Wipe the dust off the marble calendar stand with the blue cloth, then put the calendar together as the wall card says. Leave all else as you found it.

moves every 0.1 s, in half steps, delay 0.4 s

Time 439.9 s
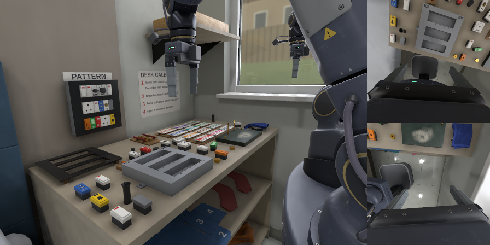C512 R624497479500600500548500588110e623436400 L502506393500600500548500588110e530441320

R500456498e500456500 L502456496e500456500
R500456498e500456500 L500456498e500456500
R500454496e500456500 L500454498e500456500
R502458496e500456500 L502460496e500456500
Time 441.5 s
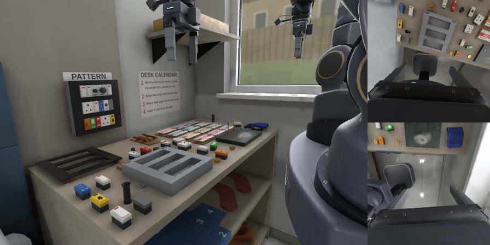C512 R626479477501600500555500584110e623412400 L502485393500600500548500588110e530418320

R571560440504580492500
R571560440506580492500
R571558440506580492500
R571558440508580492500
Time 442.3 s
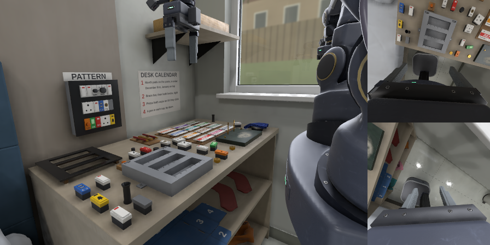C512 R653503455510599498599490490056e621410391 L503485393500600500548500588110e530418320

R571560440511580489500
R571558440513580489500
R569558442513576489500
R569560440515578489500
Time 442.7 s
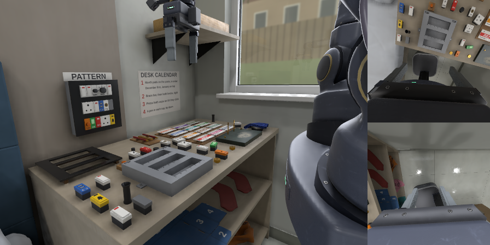C512 R667516443515599497577487437056e619411395 L503485393500600500548500588110e530418320

R565554446515572489500
R561548450513566489500
R548538459512550493500
R530526472508534496500
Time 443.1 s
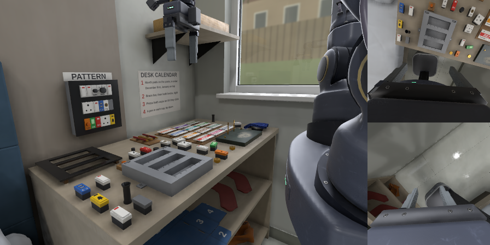C512 R682529431521598496529490405056e621414408 L503485393500600500548500588110e530418320

R515510485506516496500
R504502496502506498500
hold
hold
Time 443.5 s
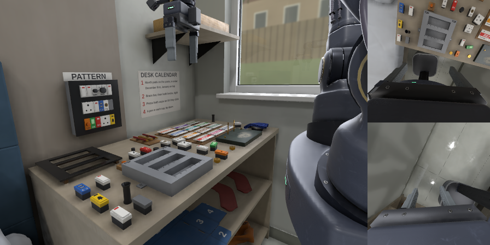C512 R693538422524597495486499401056e627421423 L503485393500600500548500588110e530418320

R500500498
B499498505
B497493513
B494488523
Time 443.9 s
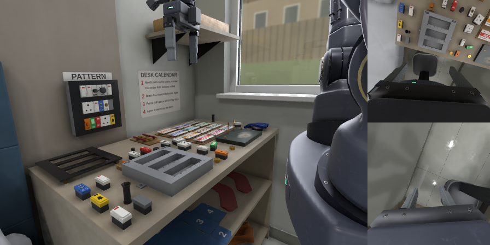C512 R694539421525597495481500402056e629423424 L503485393500600500548500588110e530418320

B492483532
B490478541
B488473549
B486470557
B485466564
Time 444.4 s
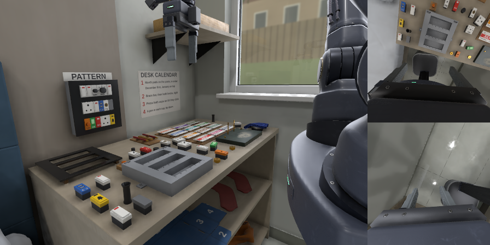C512 R693539426526597496485500401056e628423427 L503485391500600500545500589110e533418320

B484463571
B483459576
B482457580
B482455583
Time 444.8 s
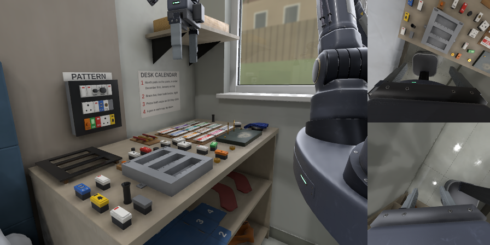C512 R689539446526597500498500400056e624423438 L505485385500600500532500595110e544418318

B482455585
B481454586
B481455585
B481455585
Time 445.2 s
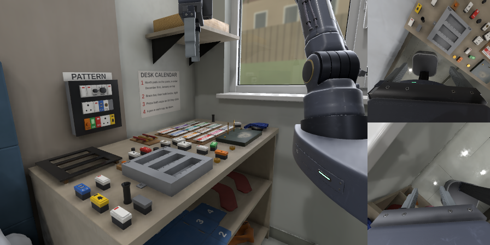C512 R676539475525597505520500402056e614423453 L509485376500600500511500599110e562418319

B482457580
B483458577
B484462571
B485465566
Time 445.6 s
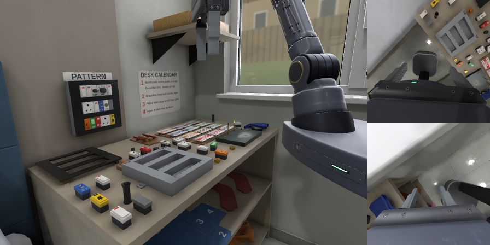C512 R654539504523597511543500410056e599423467 L516485367500600500487500599110e582418325

B486468561
B488473552
B489476545
B491481536
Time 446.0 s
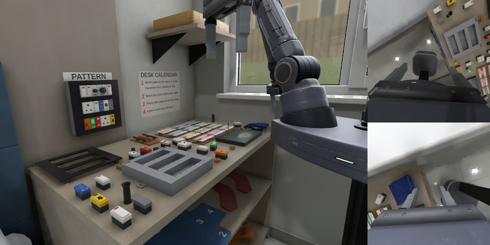C512 R628539525520597516562500422056e583423477 L525485361500600500465500594110e598418334

B493486527
B496491518
hold
hold
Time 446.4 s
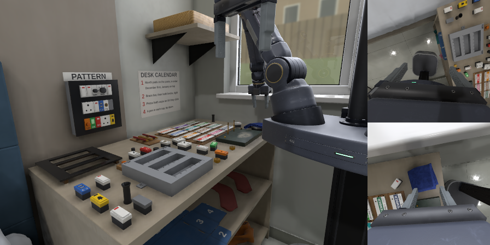C512 R608539535517597519574500433056e571423481 L531485357500600500451500587110e608418342

hold
hold
hold
R513502515
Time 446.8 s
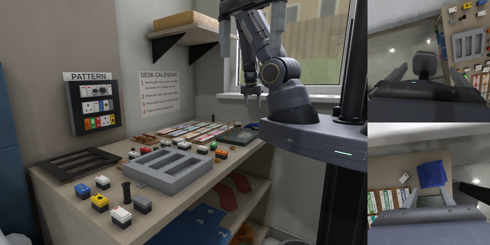C512 R600539539516597520578500437056e566423482 L534485356500600500446500584110e611418346

R528506530
R541526546
R543546552500498500500
R539562546
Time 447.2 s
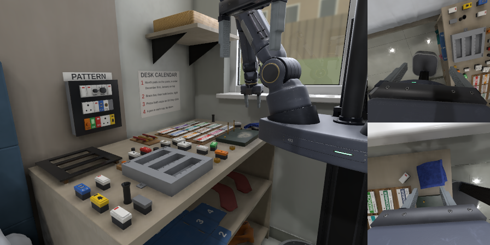C512 R600539538516597520577500437056e566423482 L533485356500600500446500584110e611418346

R530566532
R519554517
R511538509
R504516504
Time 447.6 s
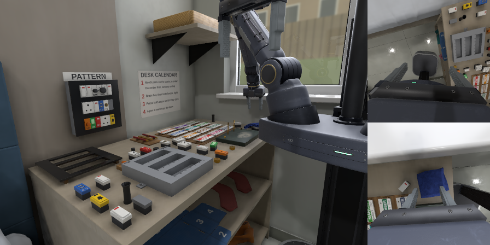C512 R607544547516597520578500437056e566430493 L533485356500600500446500584110e611418346

R502504500
hold
hold
hold
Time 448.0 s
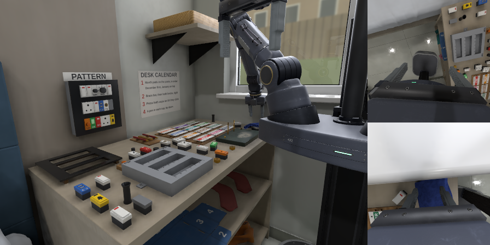C512 R611556552516597520578500437056e569438503 L534485356500600500446500584110e611418346

hold
R502498498
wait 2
R502498498
hold
R502500500
R504514502
R506530504500498500500
R506542506
R508542506
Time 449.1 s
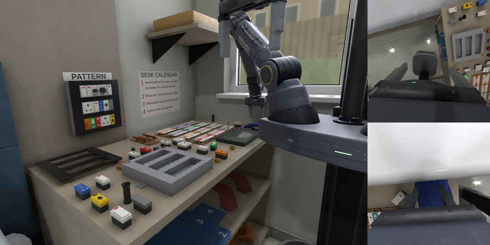C512 R611556552516597520578500437056e569439504 L534485356500600500446500584110e611418346

R508536506
R506526504
R502514502500500502500
hold
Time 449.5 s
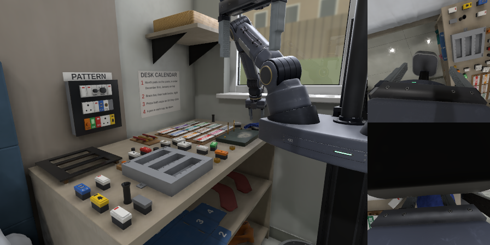C512 R612562553516597520578500438056e571442507 L534485356500600500446500584110e611418346

R502500500
hold
R502500500500500500490
hold
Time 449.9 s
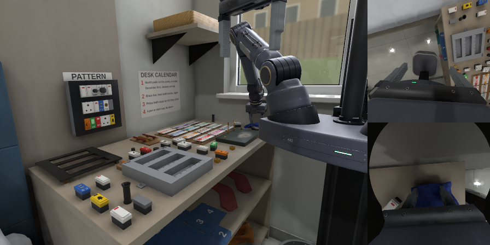C512 R612568554516597520578500438056e573446511 L534485356500600500446500584110e611418346

R502502498
R502504498
R502504500
R502502502
R502502500500500500490
R502504500
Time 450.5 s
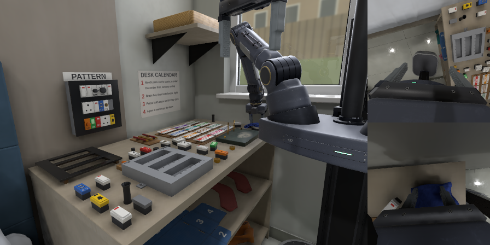C512 R613568554516597520578500438056e573446511 L534485356500600500446500584110e611418346

R502504500
R502504500
R502504500500500500490
R502504500
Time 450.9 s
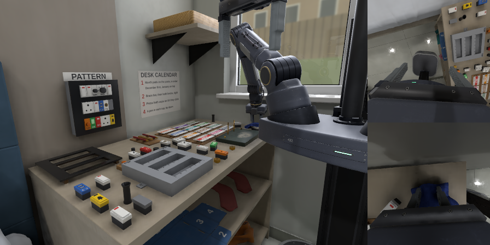C512 R613569554516597520578500438036e574447512 L534485356500600500446500584110e611418346

R502504500
hold
R502502500
R502502500
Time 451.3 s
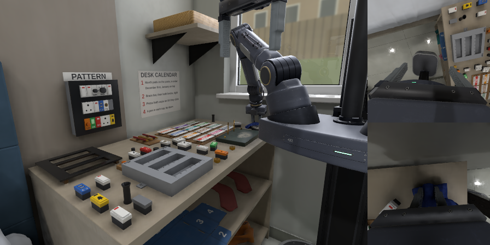C512 R613570554516597520578500438026e574448512 L534485356500600500446500584110e611418346

hold
R502502500
hold
R502504500
hold
R502502500
hold
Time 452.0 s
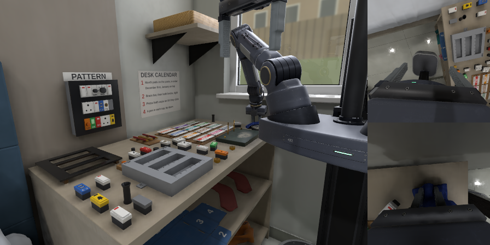C512 R613571555516597520578500438026e574448513 L534485356500600500446500584110e611418346

hold
hold
R502504500
hold
R502502500
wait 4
R502504500
hold
R502502500
hold
hold
hold
R502504500
hold
R502502500
hold
hold
R502504500
hold
hold
R502502500
hold
hold
hold
R502504500
hold
hold
R502502500
hold
hold
R502504500
hold
hold
hold
R502502500500500500490
hold
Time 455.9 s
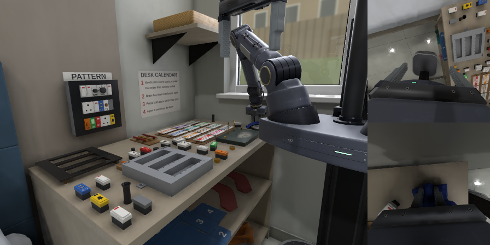C512 R613571555516597520578500438026e574449513 L533485356500600500446500584110e611418346

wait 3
R502504500
R502504500500500500491
R502504500500500500491
R500504498500500500494
R500504498500500500494
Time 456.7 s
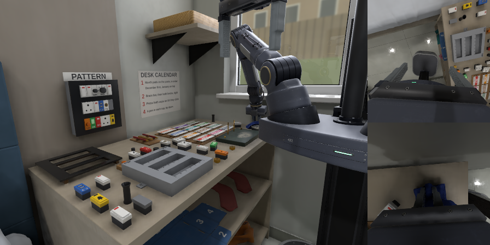C512 R613571555516597520578500438017e574449513 L534485356500600500446500584110e611418346

R502504498500500502494
hold
hold
R500504498500500500500
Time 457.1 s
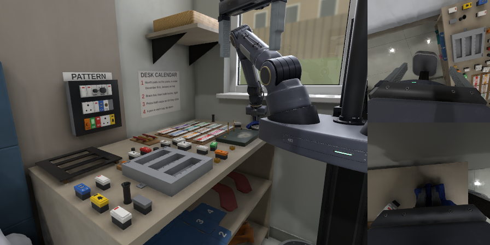C512 R613571555516597520578500438012e574449513 L534485356500600500446500584110e611418346

hold
hold
hold
R498480494
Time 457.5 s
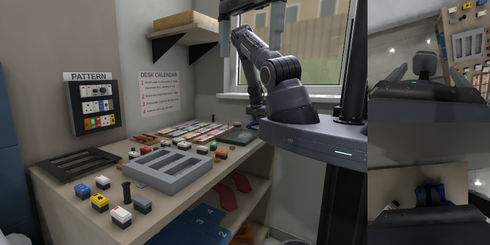C512 R613571555516597520578500438012e575449513 L534485356500600500446500584110e611418346

R493458488
R489430483
R485412479
R480408467498500502500
R477422453496500502500
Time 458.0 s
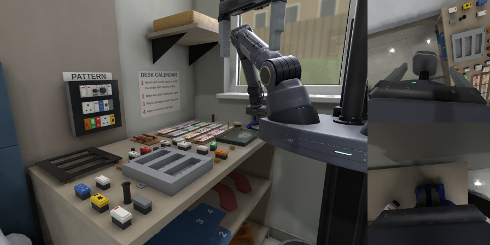C512 R613570555516597520578500438011e574448512 L534485356500600500446500584110e611418346

R468450430492500504500
R463480412488500509500
R458496402487500511500
R458504398485500513500
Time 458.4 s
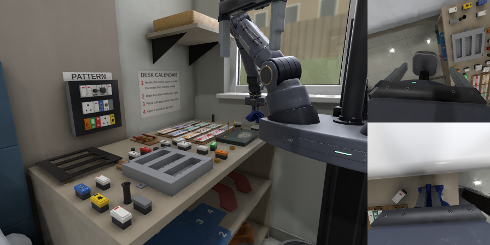C512 R610554550515597520578501438011e569436501 L534485356500600500446500584110e611418346

R458512398485500513500
R460520404485500511500
R465536414487500511500
R472550430488500509500
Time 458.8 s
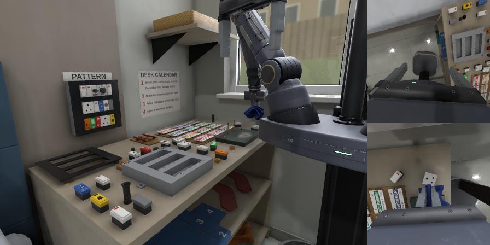C512 R602547533510599514578500438011e568426489 L533485356500600500446500584110e611418346

R486556459492500506500
R495554484
R502546496
R502536500
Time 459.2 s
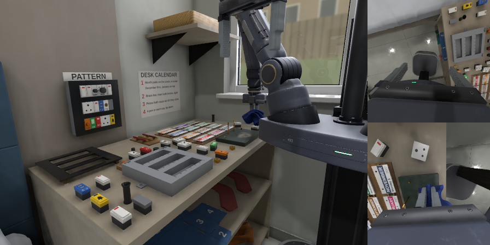C512 R593552513503600504578500438011e569424485 L533485356500600500446500584110e611418346

R502518500
hold
hold
hold
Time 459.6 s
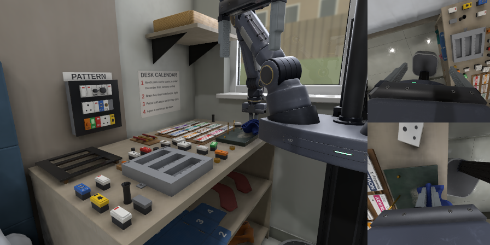C512 R591563508500600500578500438011e570431496 L533485356500600500446500584110e611418346

hold
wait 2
R491500488
R480502473
R470502460
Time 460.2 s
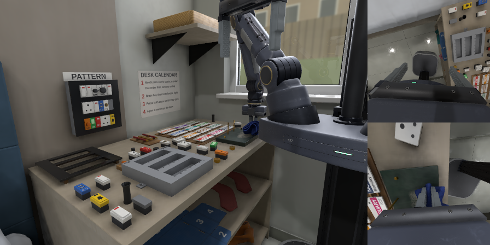C512 R591566508500600500578500438011e571432498 L533485356500600500446500584110e611418346

R465502454
R463502452
R461502450
R461502448
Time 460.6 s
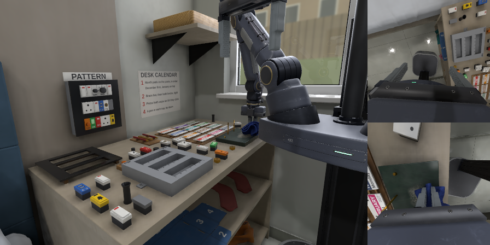C512 R589566505500600500578500438011e571432497 L533485356500600500446500584110e611418346

R461502450
R459502454
R459502458
R471502482
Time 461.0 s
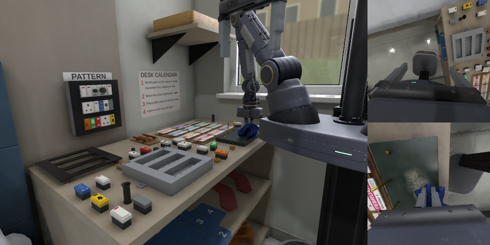C512 R581566495500600500578500438011e570430495 L534485356500600500446500584110e611418346

R485504515
R504504540
R525502549
R529504548498496502500
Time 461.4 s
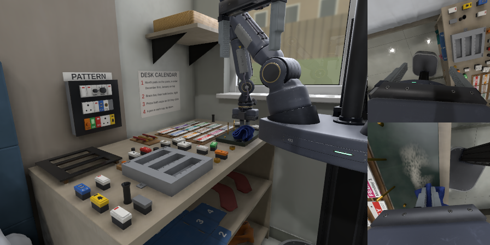C512 R573566486500600500578500438011e559431490 L533485356500600500446500584110e611418346

R529504544
R526500535502502500500e566500526 Le500502500
R517500521e569502512
R509502510
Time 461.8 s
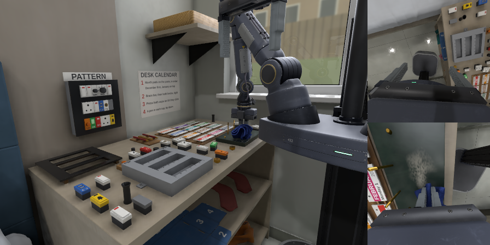C512 R574566493500600500578500438011e565430493 L533485356500600500446500584110e611418346

hold
hold
hold
hold
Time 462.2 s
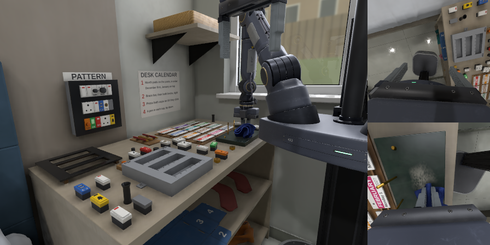C512 R578566498500600500578500438011e580430498 L534485356500600500446500584110e610418346

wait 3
R500490502504498500500
R498478504508494500500
R496468506510492497500
R496462504512490497500
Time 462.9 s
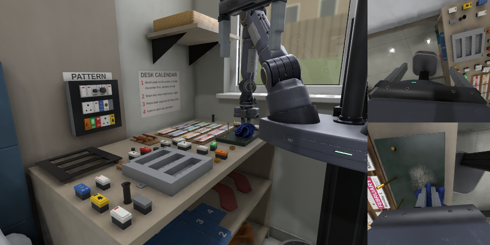C512 R578566498500600500578500438011e582430498 L533485356500600500446500584110e611418346

R498466502510492497500
R498476500508492500500e486480465
R500488500504496500500
hold
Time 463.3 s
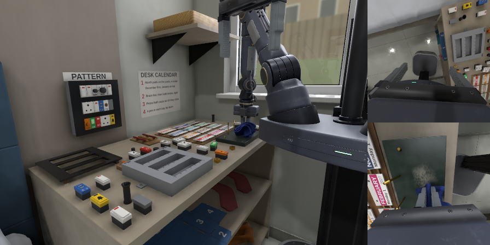C512 R578563498501600504580502441011e579426493 L533485356500600500446500584110e611418346

hold
R502498500
R502498500500498500500
hold
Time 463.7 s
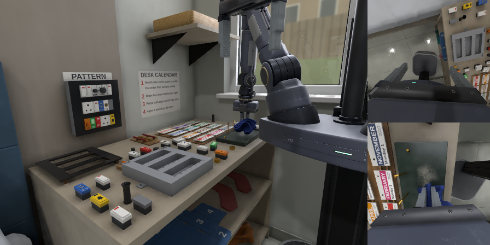C512 R577558499502600510583504445011e577422486 L533485356500600500446500584110e611418346

hold
Re510500501
hold
hold
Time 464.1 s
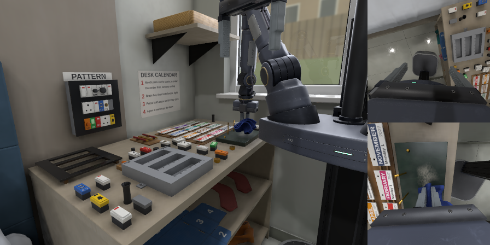C512 R577558499502599510583504445011e577421486 L533485356500600500446500584110e611418346

R500500498500500502500
R500502498498500502500e490504505
R500504496498502502500e486506505
R500506496498502504500e484506505
